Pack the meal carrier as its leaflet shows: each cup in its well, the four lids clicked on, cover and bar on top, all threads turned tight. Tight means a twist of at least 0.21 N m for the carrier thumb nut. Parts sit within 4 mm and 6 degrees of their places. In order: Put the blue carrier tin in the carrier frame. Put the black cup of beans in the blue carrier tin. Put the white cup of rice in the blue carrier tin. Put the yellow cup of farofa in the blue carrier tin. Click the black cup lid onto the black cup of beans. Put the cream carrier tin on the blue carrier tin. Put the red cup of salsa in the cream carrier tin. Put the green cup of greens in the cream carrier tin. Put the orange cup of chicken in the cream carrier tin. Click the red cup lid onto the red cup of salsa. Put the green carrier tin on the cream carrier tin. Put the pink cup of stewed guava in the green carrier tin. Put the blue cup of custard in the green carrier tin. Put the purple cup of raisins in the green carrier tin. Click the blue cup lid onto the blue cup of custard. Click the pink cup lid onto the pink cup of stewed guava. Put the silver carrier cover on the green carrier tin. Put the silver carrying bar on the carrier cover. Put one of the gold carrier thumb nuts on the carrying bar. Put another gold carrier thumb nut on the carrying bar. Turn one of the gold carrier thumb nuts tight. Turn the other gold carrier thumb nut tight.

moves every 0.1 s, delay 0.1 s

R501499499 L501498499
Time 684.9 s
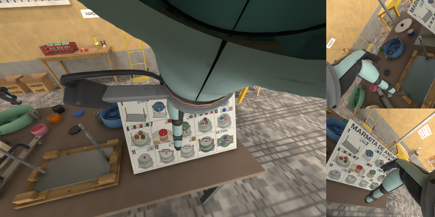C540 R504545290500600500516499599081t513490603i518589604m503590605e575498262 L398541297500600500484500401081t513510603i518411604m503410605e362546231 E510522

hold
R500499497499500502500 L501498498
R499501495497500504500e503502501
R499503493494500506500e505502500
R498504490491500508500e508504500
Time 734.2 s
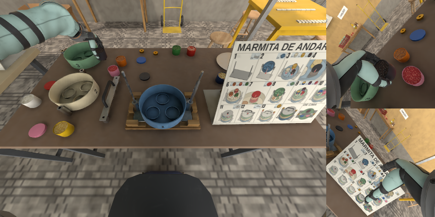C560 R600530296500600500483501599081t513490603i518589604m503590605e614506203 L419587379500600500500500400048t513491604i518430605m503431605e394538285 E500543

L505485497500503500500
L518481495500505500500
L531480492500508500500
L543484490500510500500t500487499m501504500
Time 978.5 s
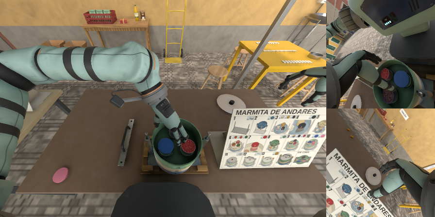C551 R602565315500600500483500599064t513501604i518578605m504577605e629534224 L501579289501600499424501565075t513504605i518417606m503417605e412537303 E500543

L499499499
hold
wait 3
R498498499
hold
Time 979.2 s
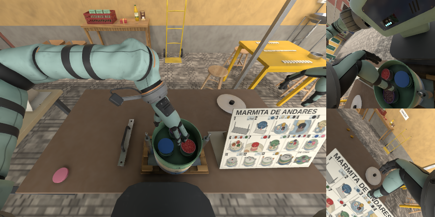C551 R602565315500600500483500599064t513501604i518578605m504577605e629534224 L501578289501600499424501565075t513504605i518417606m503417605e412537303 E500543

hold
hold
B497501500
B487503500
B474506500
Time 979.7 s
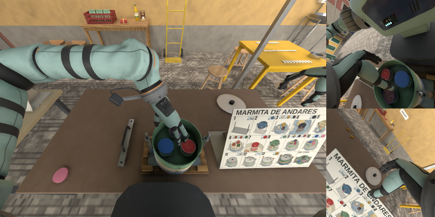C551 R601565315500600500483500599064t513501604i518578605m504577605e629534223 L501578289501600499424501565075t513504605i518417606m503417605e412537303 E500543

B462510500
B453512500
B446514499
B443515499
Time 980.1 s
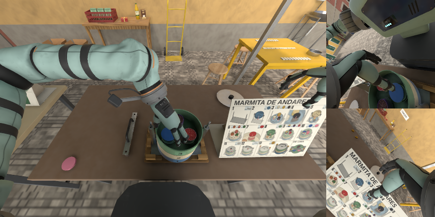C551 R601564314500600500483500599064t513501604i518578605m504577605e628534221 L501578288501600499424501565075t513504605i518417606m503417605e412536302 E500543

B443515500
B447513500
B454511500
B464509500
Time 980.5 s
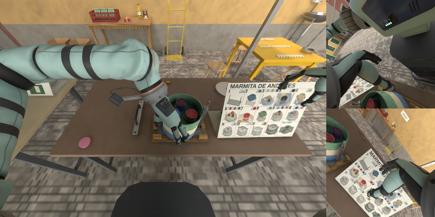C551 R602564316500600500483500599064t513501604i518578605m504577605e629534225 L501578289501600500424501565075t513504605i518417606m503417605e413537304 E500543

B476506499
B489503499
hold
hold
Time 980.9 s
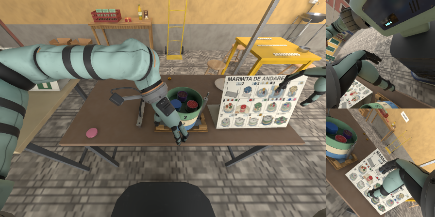C550 R602564316500600501483499599064t513501604i518578605m504577605e629534226 L501578290501600500424501565075t513504605i518417606m503417605e413538306 E500543

hold
hold
hold
hold
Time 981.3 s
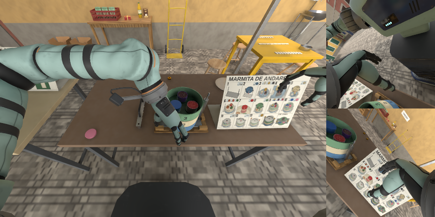C551 R601565315500600500483500599064t513501604i518578605m504577605e628534223 L501578289501600499424501565075t513504605i518417606m503417605e412537302 E500543

hold
hold
hold
L496493500500498500500
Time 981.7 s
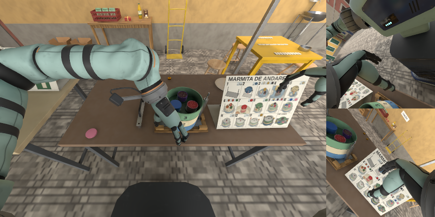C551 R602565316500600500483500599064t513501604i518578605m504577605e629534224 L501578289501600499424501565075t513504605i518417606m503417605e413537303 E500543

L491489500500495500500
L481492503500491500500
L471499507500488500500
L467505509500485500500
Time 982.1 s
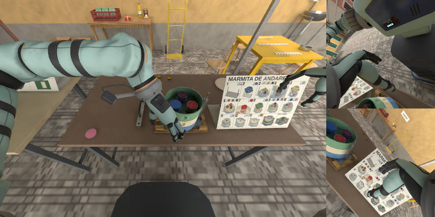C551 R601565315500600500483500599064t513501604i518578605m504577605e628534224 L497576290501600499419501559075t513504605i518417606m503417605e407535301 E500543

L466510510500483500500
L463515511500482500500
L459518512500482500500
L457520512500483501500
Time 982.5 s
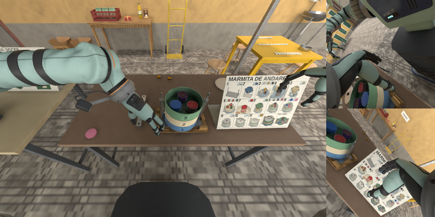C551 R602565315500600500483500599064t513501604i518578605m504577605e629534224 L482580295501600500407501536075t513504605i518417606m503417605e390537290 E500543

L455522512500483501500e468503462
L454523513500483500500e472502461
L455524513500484500500e477503463
L455524513500484501500e482502466
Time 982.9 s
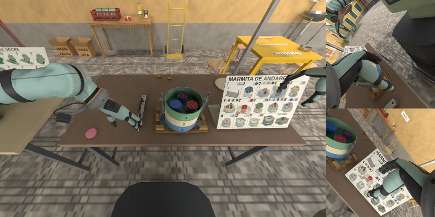C551 R602565316500600500483500599064t513501604i518578605m504577605e629534224 L463590301502600500401502510075t513504605i518417606m503417605e375540273 E500543

L455523513500483501500e486499468
L455523514501483501500
L456523514501483501500
L455523513500483501500
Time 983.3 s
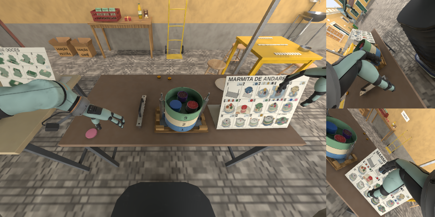C551 R602565316500600500483500599064t513501604i518578605m504577605e629534224 L443602308502600500401502485075t513504605i518417606m503417605e369540258 E500543

L455523513500483501500
L455523514500483501500
L456523513501483500500
L459523512501483500500
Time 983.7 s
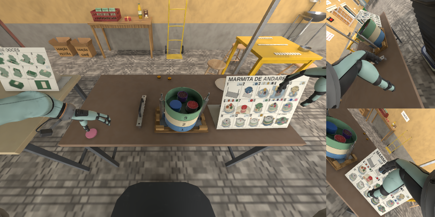C551 R602565316500600500483500599064t513501604i518578605m504577605e629534224 L423613314501600500409501460075t513504605i518417606m503417605e366540250 E500543

L462523512500482501500
L466522510500482501500
L470521509501483500500
L474524508501486500500
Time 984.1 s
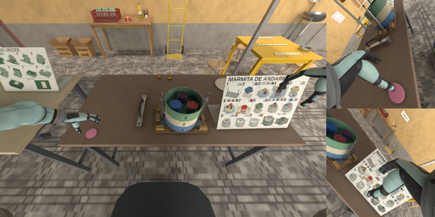C551 R602565316500600500483500599064t513501604i518578605m504577605e629534224 L406623320501600500423501437075t513504605i518417606m503417605e366542248 E500543

L477527507500490501500
L485522505500494501500
L494515502501496500500
L499507500501497500500
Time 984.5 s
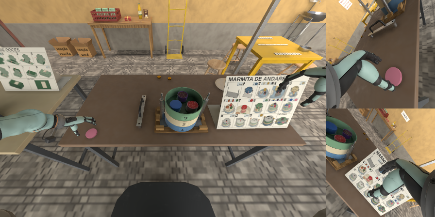C551 R602565316500600500483500599064t513501604i518578605m504577605e629534224 L396635323501600500434500425075t513504605i518417606m503417605e365547250 E500543

hold
hold
hold
hold
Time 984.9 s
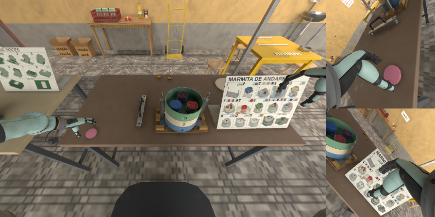C551 R602565316500600500483500599064t513501604i518578605m504577605e629534224 L396637323501600501436501423075t513504605i518417606m503417605e365548251 E500543

hold
hold
L501498500
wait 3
Re500500501 L500503498t500499500m500501500e501500504
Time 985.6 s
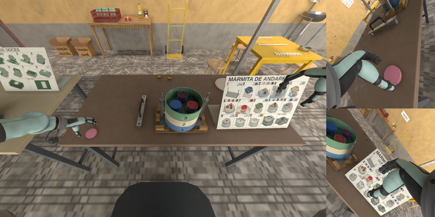C551 R602565316500600500483500599064t513501604i518578605m504577605e629534224 L396637323501600501436501423075t513504605i518417606m503417605e365548251 E500543

L500507498t500491501i500505501m500503500
L500512499t500499500i500501500m500501500
L501517498t500491501i500506501m500504500
L500516498t500503499i500499499m500501500
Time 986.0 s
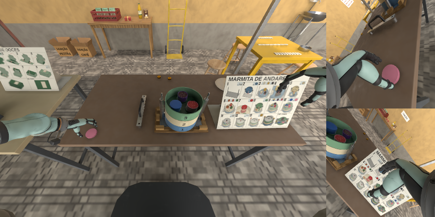C551 R602565316500600500483500599064t513501604i518578605m504577605e629534224 L396640323501600501436501423068t513500605i518420606m503418605e366549252 E500543

L500511499t500498500i500501500m500502500
L500508499t500505499i500497499m500499500
L500506499
L500504498
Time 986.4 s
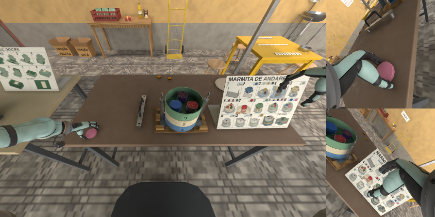C551 R602565316500600500483500599064t513501604i518578605m504577605e629534224 L396646323501600501436501423067t513500605i518420606m503420605e366554254 E500543

Lt500503499m500498500
Lt500503499
Lt501504499
Lt501499500i500503500m500503501
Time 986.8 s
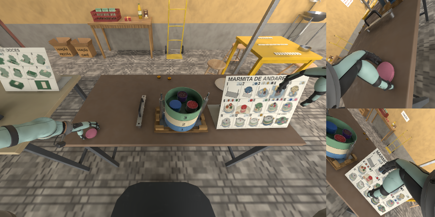C551 R602565316500600500483500599064t513501604i518578605m504577605e629534224 L396646323500600501436501423069t512501604i518419605m503420605e365554254 E500543

Lt500492500i500508500m500509501
Lt500488500i500512500m500512500
Lt500494500i500501500m500503500
Lt501489500i500503500m500504500
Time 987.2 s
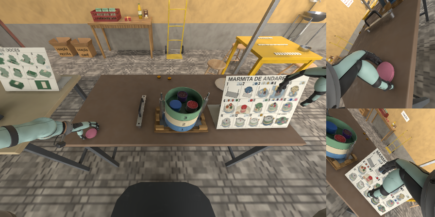C551 R602565316500600500483500599064t513501604i518578605m504577605e629534225 L396646323501600501436501423062t512499604i518426605m503423605e365554254 E500543

Lt501483500i500506500m500504500
Lm500505500
Lt501484500i500507500m500505500
Li500508500m500504500
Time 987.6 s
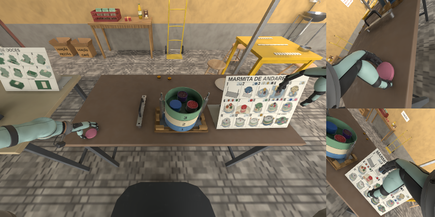C551 R602565316500600500483500599064t513501604i518578605m504577605e629534225 L396646323500600501436501423055t512495604i518428605m503427605e365554254 E500543

L500503499
hold
L500501499
L500500499
L500497499
L500492499
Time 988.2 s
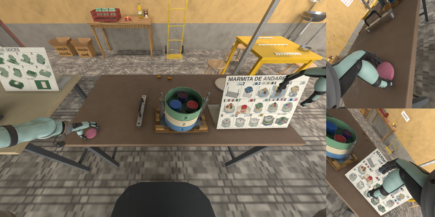C551 R602565316500600500483500599064t513501604i518578605m504577605e629534224 L396646323501600501436501423053t513494605i518428606m503428605e366554254 E500543

L500481499
L500472499
L501475499
L501483499
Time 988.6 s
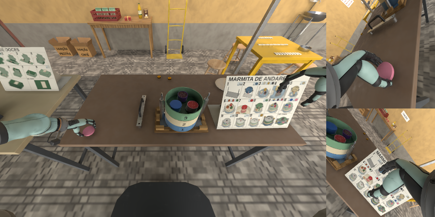C551 R602564316500600500483500599064t513501604i518578605m504577605e629534224 L396638323501600501436501423053t513494605i518428606m503427605e365549252 E500543

L500491499
hold
hold
hold
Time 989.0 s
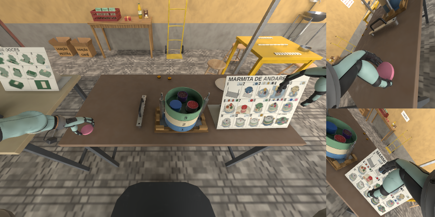C551 R602565316500600500483500599064t513501604i518578605m504577605e629534224 L396635323501600501436501423053t513494605i518428606m503427605e365546250 E500543

Lm501505499 B500499500
B500491500
B499476500
B499462500
B499454499
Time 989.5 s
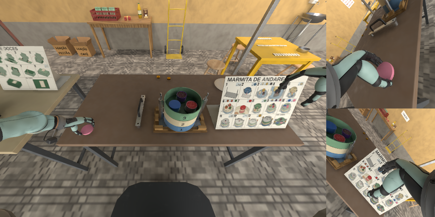C551 R603564316501600500483500599064t513501604i518578605m504577605e632534224 L397636323502600501436502423053t513494605i518428606m504427605e369546250 E500543

B499453499
B500460499
B500474500
hold
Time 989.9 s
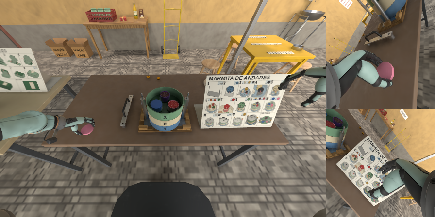C551 R601565316499600500483500599064t513501604i518578605m504577605e626534224 L395634323500600501436501423053t513494605i518428606m504427605e362546250 E500543

hold
hold
hold
hold
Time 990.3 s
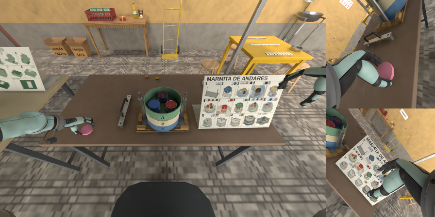C551 R601564316501600500483500598064t513501604i518578605m504577605e631534224 L396636323501600501436501423053t513494605i518428606m504427605e367547250 E500543

hold
hold
hold
hold
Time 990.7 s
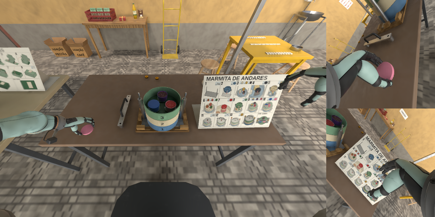C551 R602565316500600500483500599064t513501604i518578605m504577605e628534224 L396635323500600501436501423053t513494605i518428606m504427605e365546250 E500543

hold
L501492499
L502484499
L504473499
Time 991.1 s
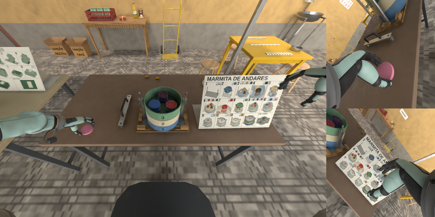C551 R602564316500600500483500599064t513501604i518578605m504577605e629534224 L396634323501600501436501423053t513494605i518428606m504427605e366546250 E500543

L508463498
L517457498
L526456497
L535462496
